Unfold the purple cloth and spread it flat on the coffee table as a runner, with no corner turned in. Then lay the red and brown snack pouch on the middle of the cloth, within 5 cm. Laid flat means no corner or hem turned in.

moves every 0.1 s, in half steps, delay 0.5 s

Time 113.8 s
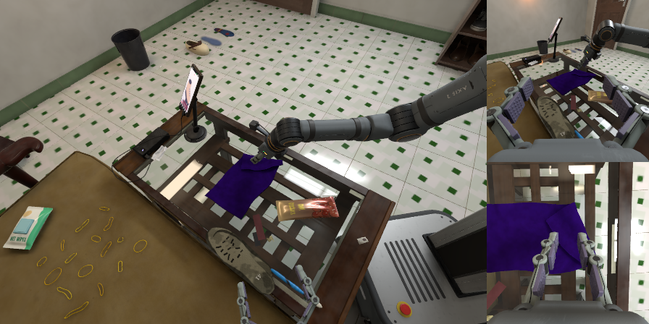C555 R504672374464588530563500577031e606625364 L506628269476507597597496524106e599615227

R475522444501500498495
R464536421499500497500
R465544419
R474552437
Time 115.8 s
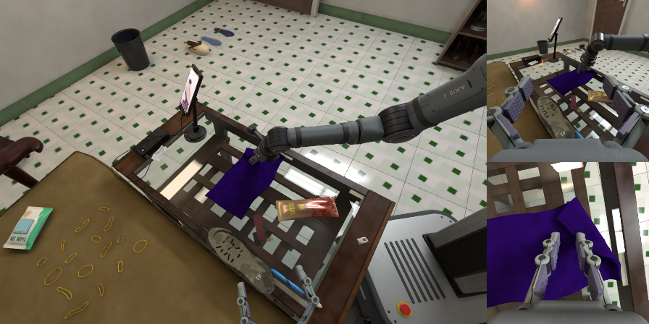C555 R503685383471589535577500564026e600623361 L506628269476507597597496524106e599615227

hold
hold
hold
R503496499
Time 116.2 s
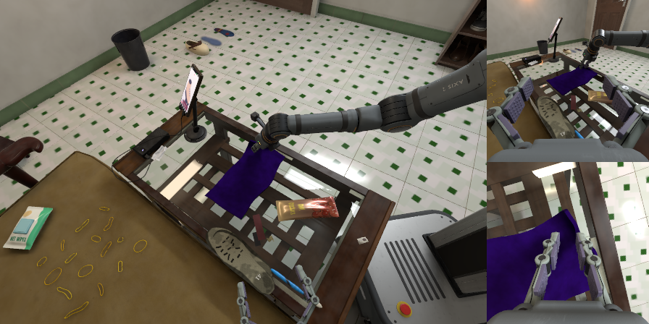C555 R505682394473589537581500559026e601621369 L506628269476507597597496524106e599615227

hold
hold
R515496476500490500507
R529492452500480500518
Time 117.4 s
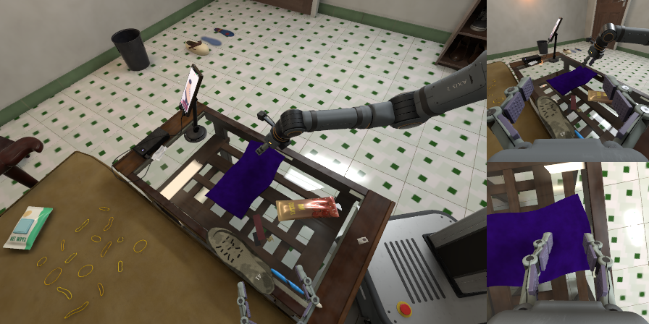C555 R512676385467589532570500572055e610623374 L506628269476507597597496524106e599615227

R571486375497444496500
R571486375497444496517
R573486376497446496500
R571486379498448499511
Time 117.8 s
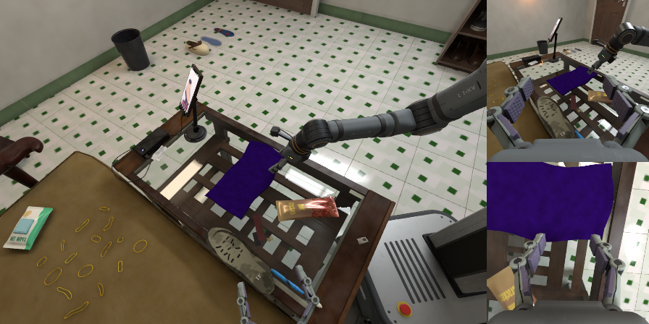C555 R523674367461589522547499588076e623627370 L506628269476507597597496524106e599615227

R563488395498454499500
R549490417498464499500
R531492448498476499500
hold
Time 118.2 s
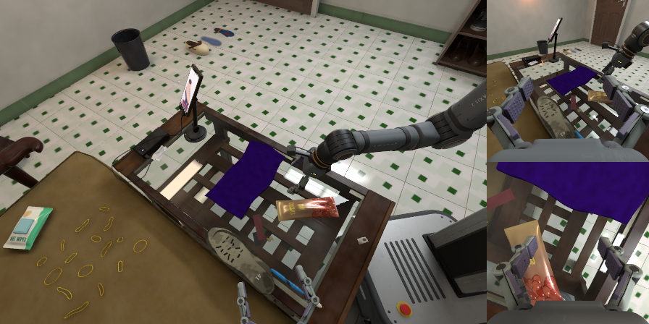C555 R533672348458590510520499598099e635630360 L506628269476507597597496524106e599615227

hold
R503498495
hold
hold
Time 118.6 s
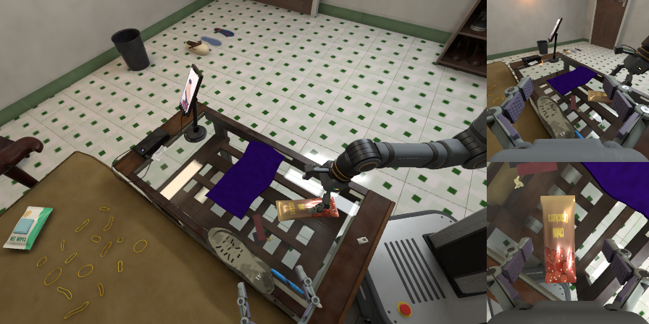C555 R542671332457590499497499600105e646631344 L506628269476507597597496524106e599615227

hold
R503522499
R503546499
R504564500
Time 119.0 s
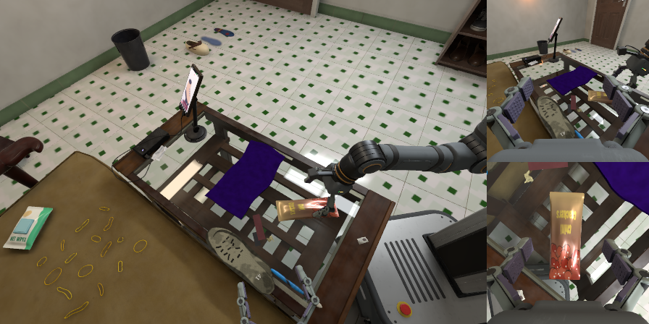C555 R544670330458590497493500600105e648630340 L506628269476507597597496524106e599615227

R503568499500498500500
R504566500
R503562499
R502544501
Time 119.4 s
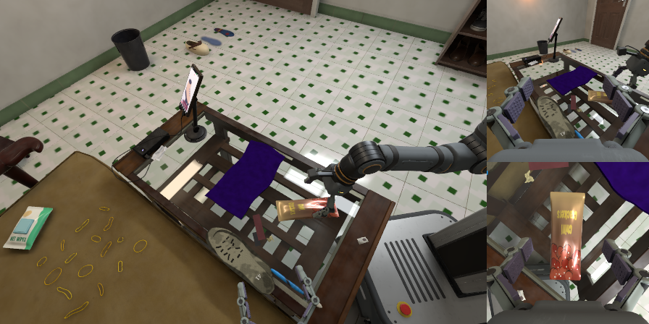C555 R544671330458591497493500600105e648630340 L506628269476507597597496524106e599615227

R502526501
hold
hold
hold
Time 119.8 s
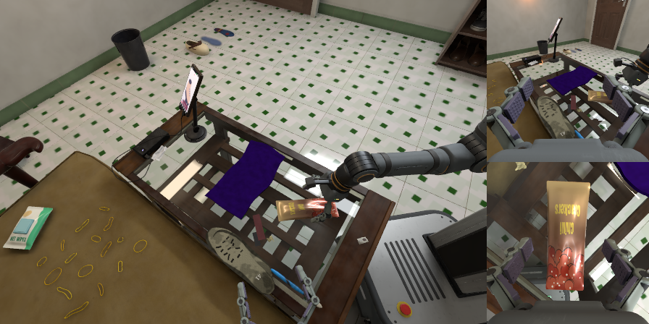C555 R544682330458591497492500600105e649630341 L506628269476507597597496524106e599615227

hold
R502498501500500500460
R502498501500500500460
R500498500500500500460
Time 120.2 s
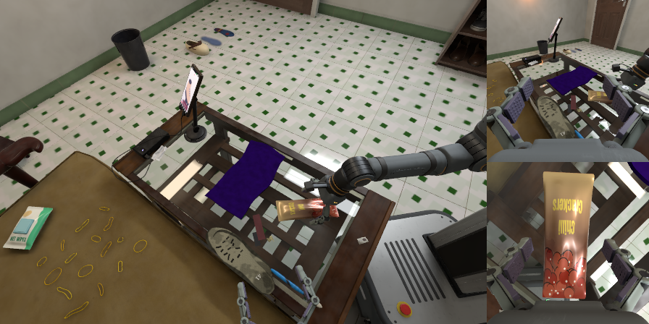C555 R544687330458591497492500600105e649630342 L506628269476507597597496524106e599615227

R501498498500500500460
R501498498500500500463
hold
hold
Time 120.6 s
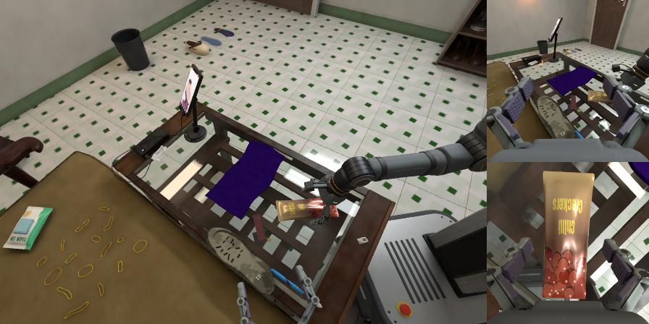C555 R544687330458591497492500600104e649630342 L506628269476507597597496524106e599615227

hold
R502488501
R502466501
R500444500
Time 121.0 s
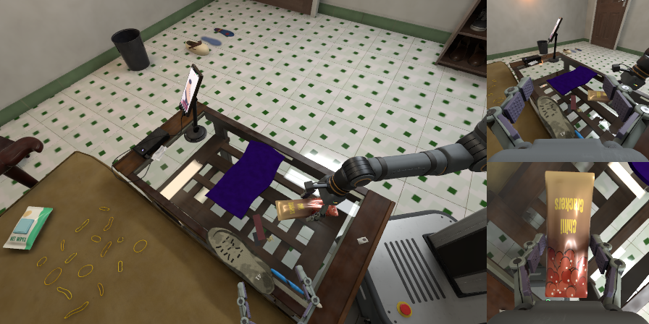C555 R544686330458591497492500600070e649630342 L506628269476507597597496524106e599615227

R500430500
R500438500
R500458500
hold
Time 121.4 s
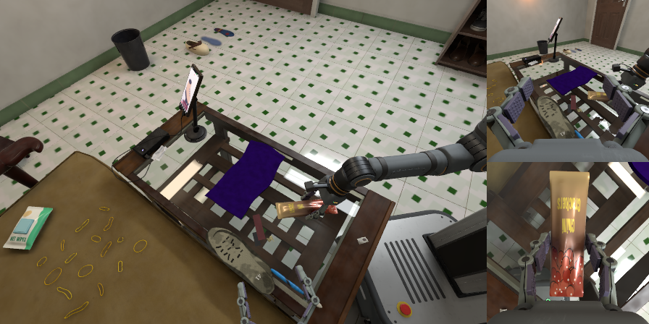C555 R544686330458591497492500600058e649630341 L506629269476507597597496524106e599615227

hold
hold
hold
R481498515502490501500
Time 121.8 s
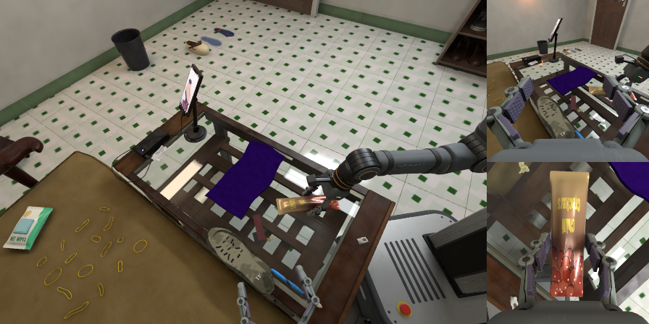C555 R544677330458591497492500600057e649630341 L506628269476507597597496524106e599615227

R459498531502478501500
R434498549500466500500
R420498560500458500500
R411496569500452500500
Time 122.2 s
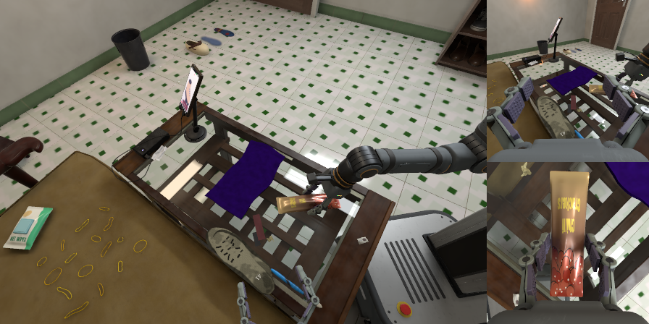C555 R544675330458591497492500600057e649630340 L506628269476507597597496524106e599615227

R407494572500450500500
R406494573499450502500
R405494575499450502500
R405494575499450502500
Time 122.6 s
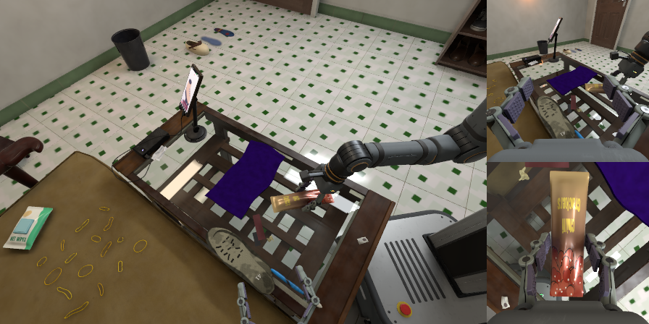C555 R538676334459591493481499598057e643631349 L506628269476507597597496524106e599615227

R405494575499450502500
R404492572499452502500
R407494572501452503500
R419496562501452503500
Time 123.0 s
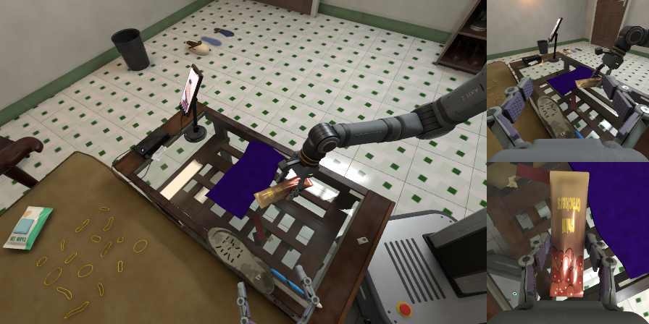C555 R524676344462591482456500590057e627628368 L506628269476507597597496524106e599615227

R431502552502452501500
R446516540502464501500
R458530530
R475546519
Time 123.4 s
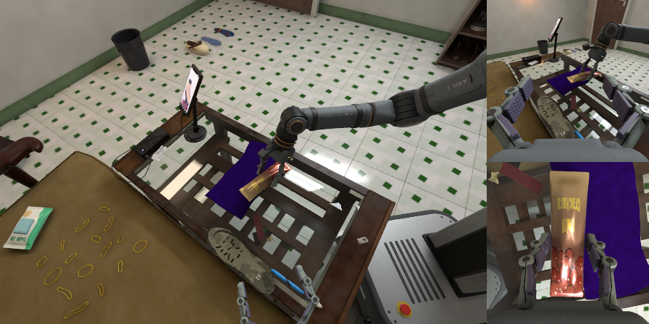C555 R509676356469591472434501576057e611622375 L506628269476507597597496524106e599615227

R486554511
R496544503
hold
hold
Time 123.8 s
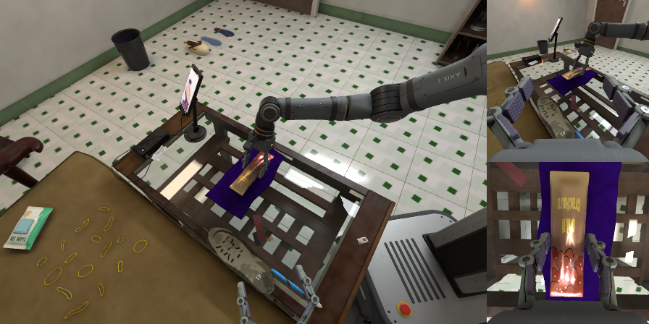C555 R498677364476591465419501558057e594615373 L506628269476507597597496524106e599615227

hold
hold
hold
hold
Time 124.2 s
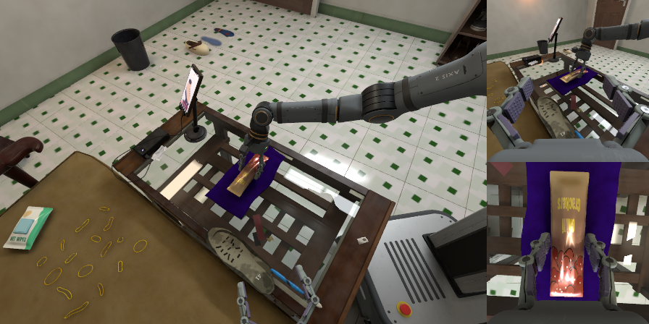C555 R495684366476591465418500557057e586611370 L506629269476507597597496524106e599615227

hold
hold
hold
R504498497500500500536
